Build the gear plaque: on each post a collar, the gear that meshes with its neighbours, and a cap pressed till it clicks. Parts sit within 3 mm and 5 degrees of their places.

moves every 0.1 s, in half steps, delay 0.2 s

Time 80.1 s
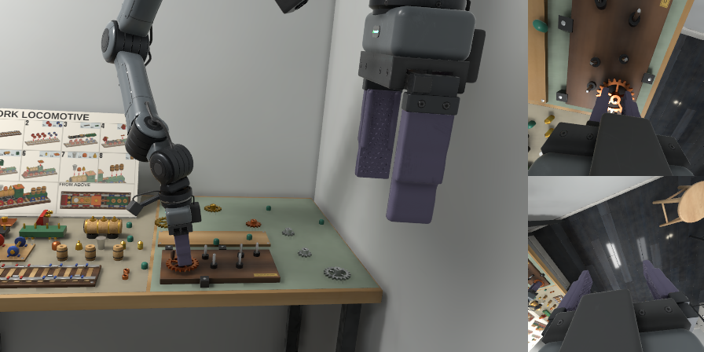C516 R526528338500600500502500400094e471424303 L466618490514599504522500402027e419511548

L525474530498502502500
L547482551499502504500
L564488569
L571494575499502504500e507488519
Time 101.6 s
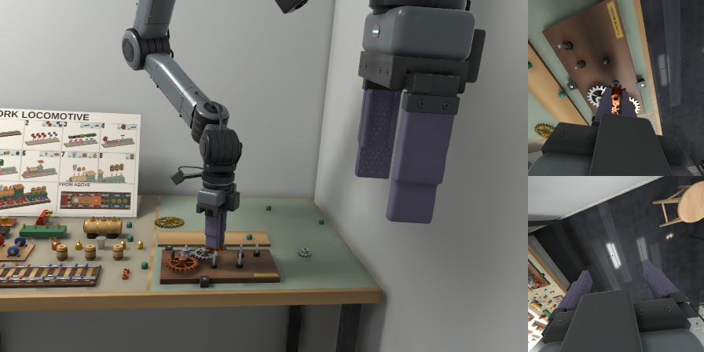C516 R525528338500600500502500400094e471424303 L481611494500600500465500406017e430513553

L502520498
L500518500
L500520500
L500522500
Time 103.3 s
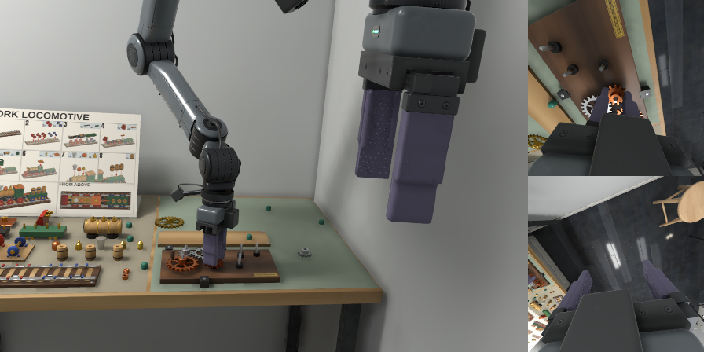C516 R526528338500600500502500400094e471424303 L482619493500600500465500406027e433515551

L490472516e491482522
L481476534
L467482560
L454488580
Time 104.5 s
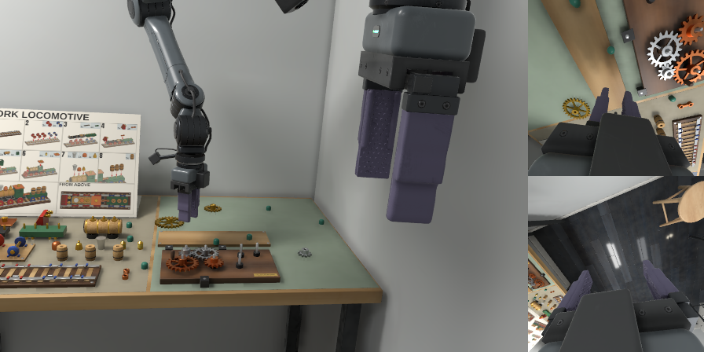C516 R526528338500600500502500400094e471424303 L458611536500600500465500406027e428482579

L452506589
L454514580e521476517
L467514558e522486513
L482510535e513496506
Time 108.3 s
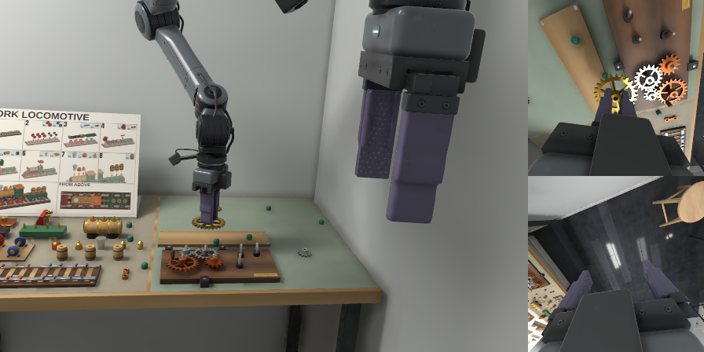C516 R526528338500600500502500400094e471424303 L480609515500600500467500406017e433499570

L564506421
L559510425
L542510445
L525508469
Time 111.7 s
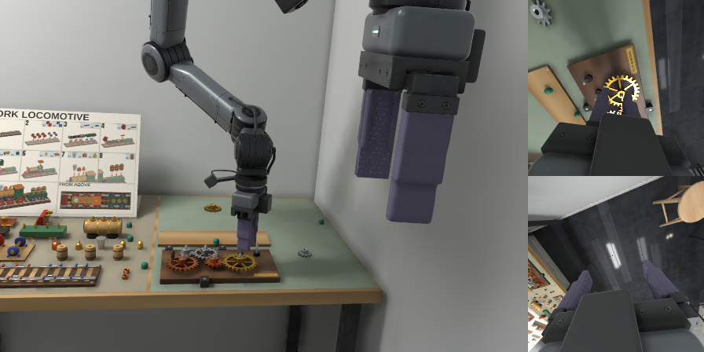C516 R525528338500600500502500400094e471424303 L502612501500600500468500405027e443518550

L578498556
L577500558
L577500558
L574506557500498500500
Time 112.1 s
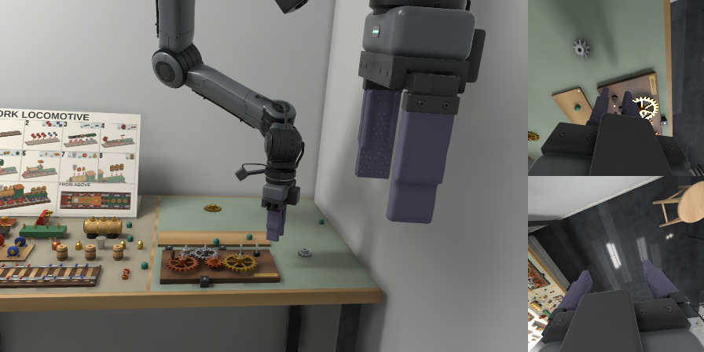C516 R526528338500600500502500400094e471424303 L519611513500600500468500405027e452520549

L567512552
L549514537
L530510521
L513506508
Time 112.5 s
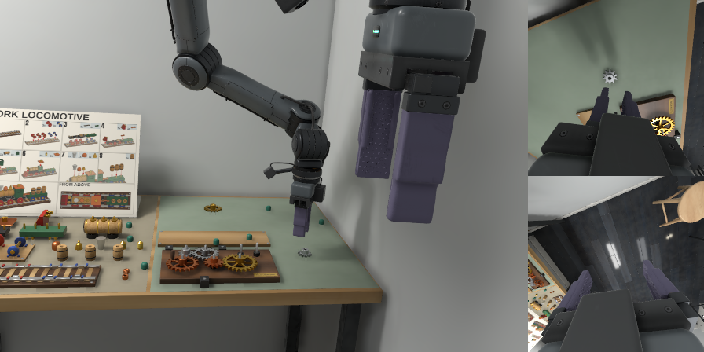C516 R526528338500600500502500400094e471424303 L533614524500600500469500405027e464520549

hold
hold
hold
L498520502
L500542502
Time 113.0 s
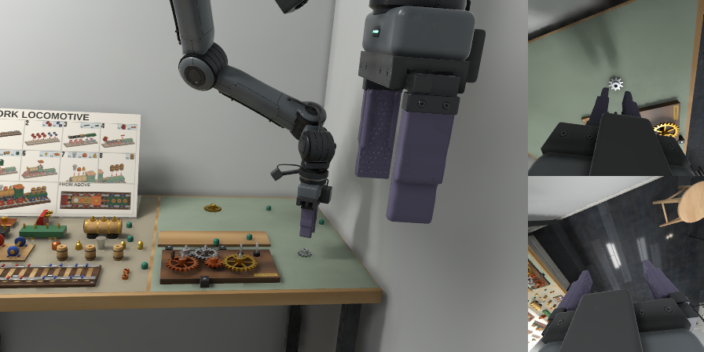C516 R526528338500600500502500400094e471424303 L535614525500600500469500405027e465520548

L500544498
L500538498
L500530500
L500520502500500500473
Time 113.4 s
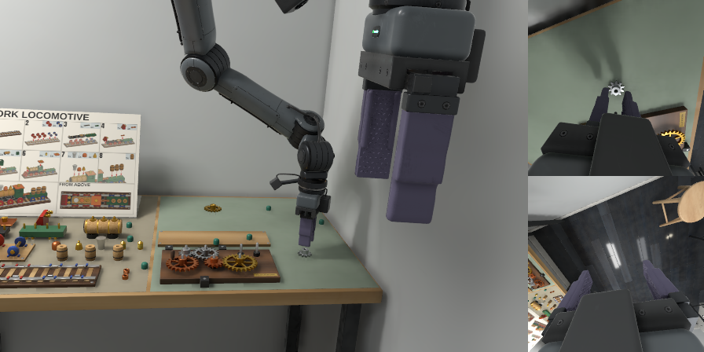C516 R526528338500600500502500400094e471424303 L535623525500600500469500405027e467521547

L500512500
hold
L500502498
hold
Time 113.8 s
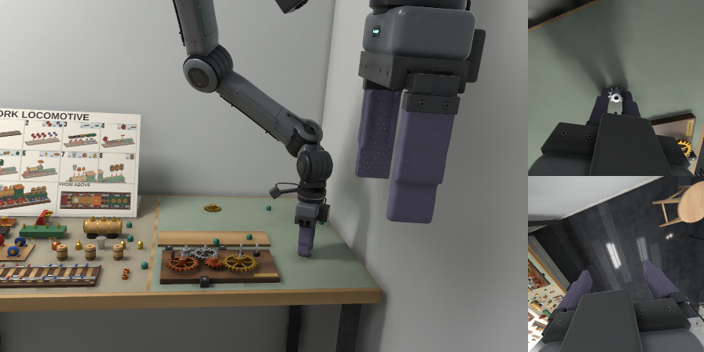C516 R526528338500600500502500400094e471424303 L535626525500600500469500405017e469521546

hold
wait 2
L500480500
L498460500
L492456499
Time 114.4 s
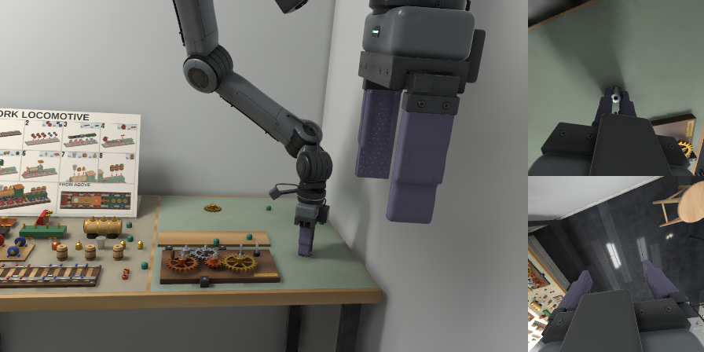C516 R526528338500600500502500400094e471424303 L535625525500600500469500405017e468521546

L485458494500498500500
L467450485500496500500e466494514
L448442478500496500500
L431460473500496502500
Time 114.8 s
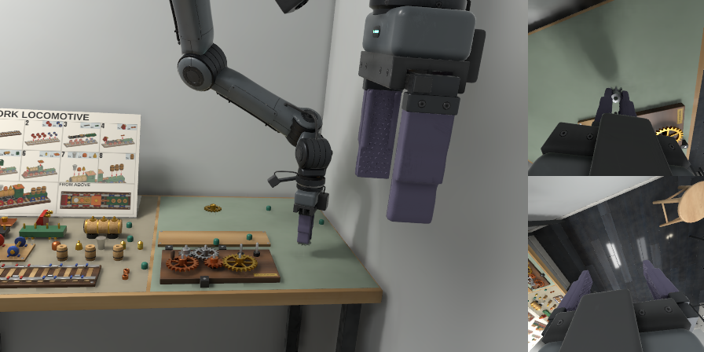C516 R526528338500600500502500400094e471424303 L531614523500600500471500404017e462520549

L418486467500496502500
L413498462500496500500
L413502464500496500500
L417506465498496500500
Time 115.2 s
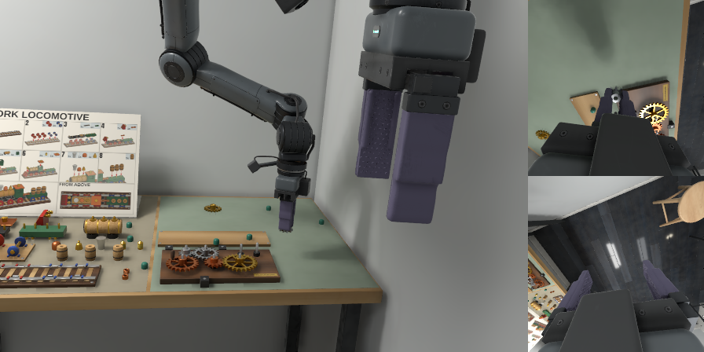C516 R526528338500600500502500400094e471424303 L514609517500600501474501404017e447518552

L424510468500496500500
L441512475
L465510485500498500500
L487504494
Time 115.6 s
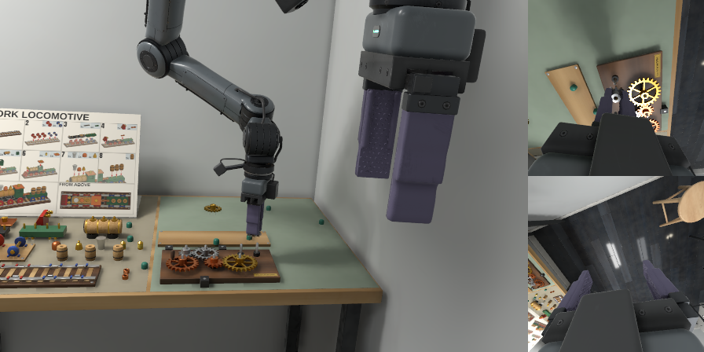C516 R525528338500600500502500400094e471424303 L497611510500600501476501403017e437514554

hold
L500500500
hold
L500502500
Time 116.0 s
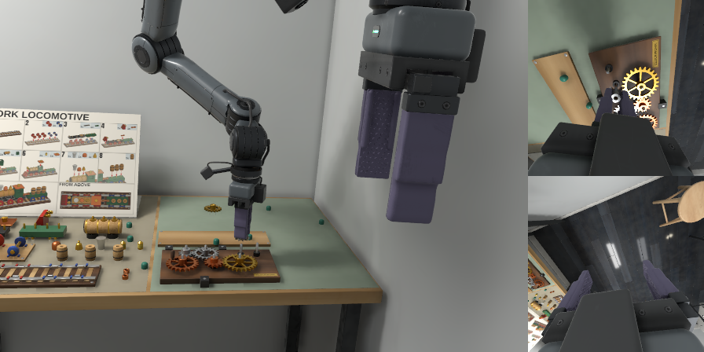C516 R526528338500600500502500400094e471424303 L495611509500600500477500403017e436514555

L500510500500498500500
L502518500
L502520500
L500518500
L498520500
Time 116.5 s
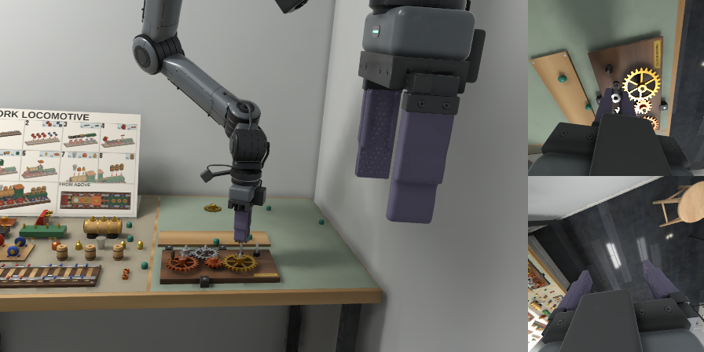C516 R526528338500600500502500400094e471424303 L496615509500600500478500403017e437514554

L502522502
L500520500
L500514500
L500510500
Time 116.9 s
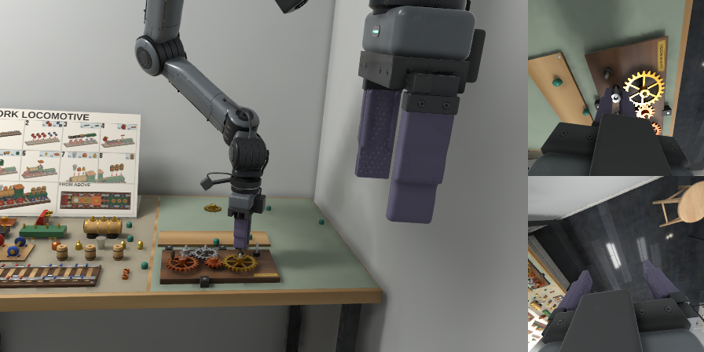C516 R525528338500600500502500400094e471424303 L496619509500600500478500403017e439515554

L500508500500500500510
hold
hold
hold
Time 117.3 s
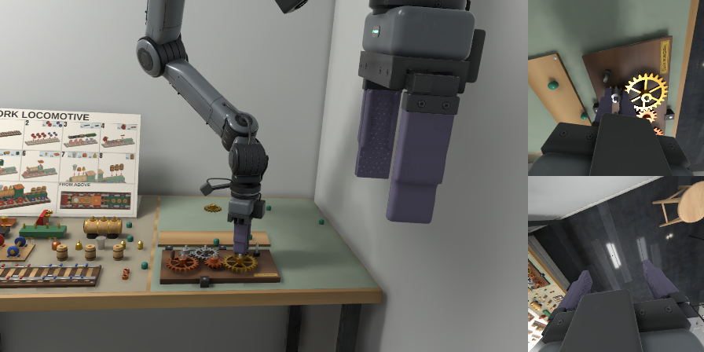C516 R525528338500600500502500400094e471424303 L496621509500600500477500403017e439515553

hold
hold
hold
hold
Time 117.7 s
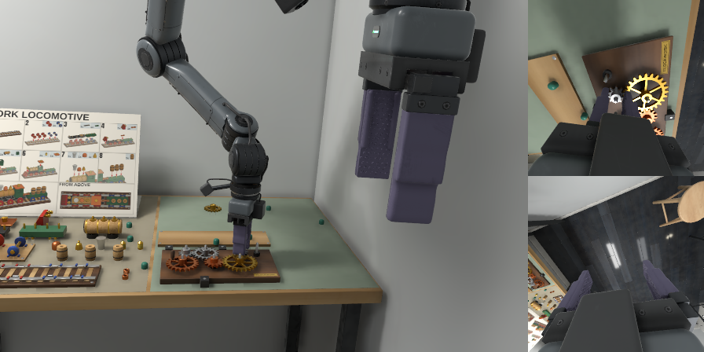C516 R526528338500600500502500400094e471424303 L496621509500600500478500403027e439515553

L500492500
L500482500
L500474502
L499470504
L495472517
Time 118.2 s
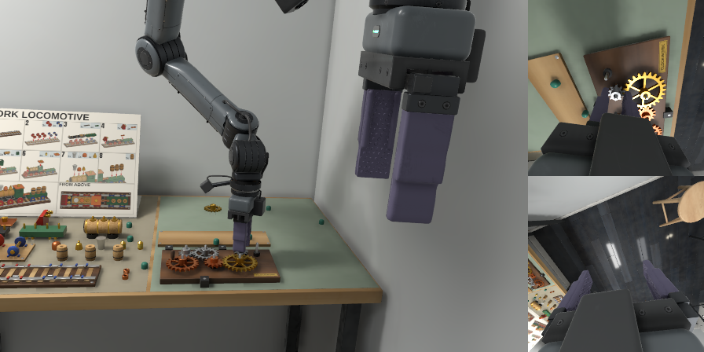C516 R526528338500600500502500400094e471424303 L496616509500600500478500403027e438515554

L490476536
L480482564
L474488587e485448557
L470494600
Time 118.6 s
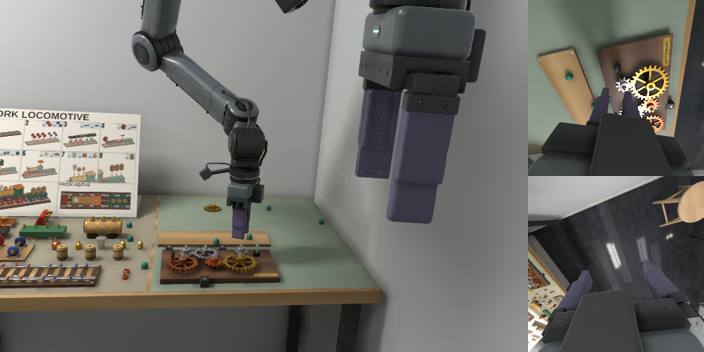C516 R526528338500600500502500400094e471424303 L492612520500600500478500403027e434510559

L472498602
L470500598
L470500600
L470502600
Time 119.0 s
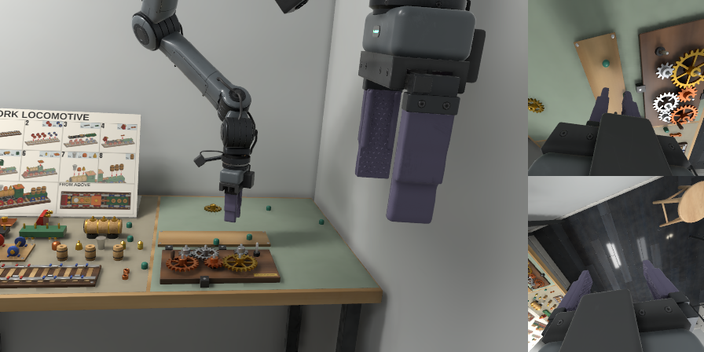C516 R526528338500600500502500400094e471424303 L486611542500600500478500403027e432497571

L470502598
L470500598
L472498600
L472500600
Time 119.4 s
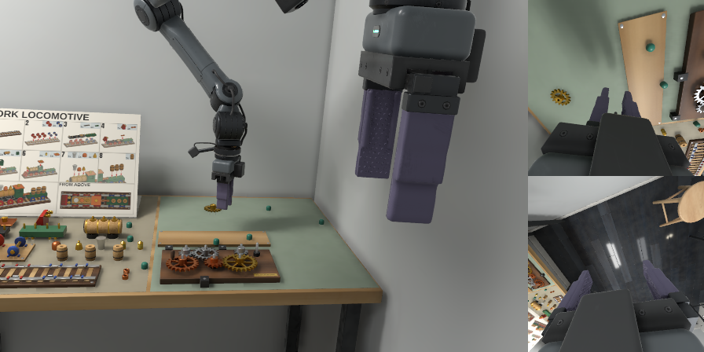C516 R526528338500600500502500400094e471424303 L480611561500600500477500403027e432486579

L470502598
L469508596
L474512589
L482512564
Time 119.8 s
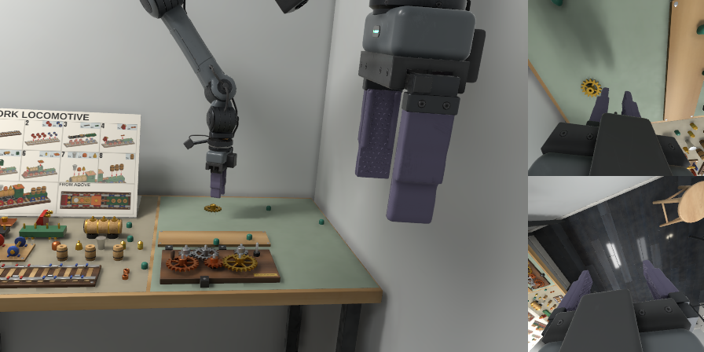C516 R526528338500600500502500400094e471424303 L474612583500600500477500403027e433479582

L488512538
L492508515500500500500
L499502504
hold
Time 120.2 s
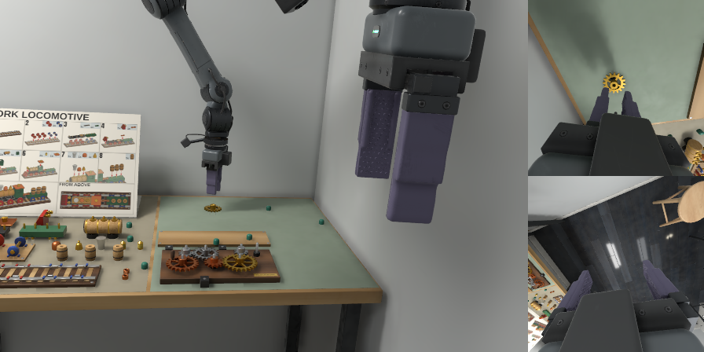C516 R526528338500600500502500400094e471424303 L471614593500600500477500403027e434480582

hold
L500522502
L503542504
L502544498
L500538500
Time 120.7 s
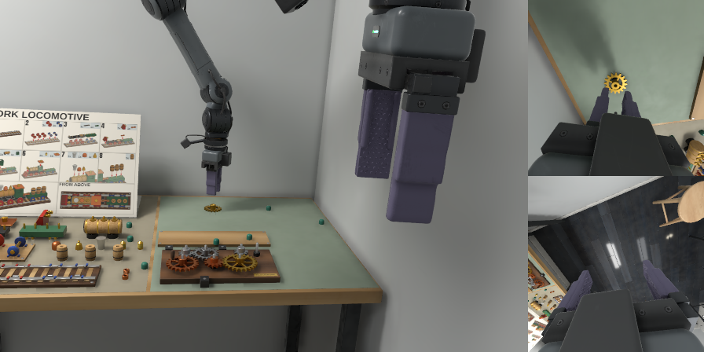C516 R525528338500600500502500400094e471424303 L471618594500600500477500403027e434485580

L500530502
L502522500500500500473
L500512500
hold
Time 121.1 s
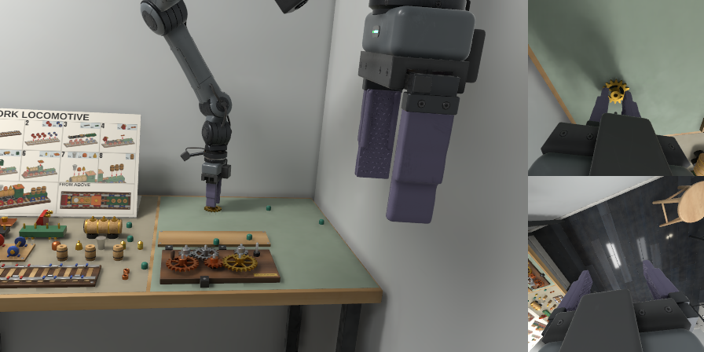C516 R526528338500600500502500400094e471424303 L471626594500600500477500403027e436492576

hold
L500500502
hold
hold
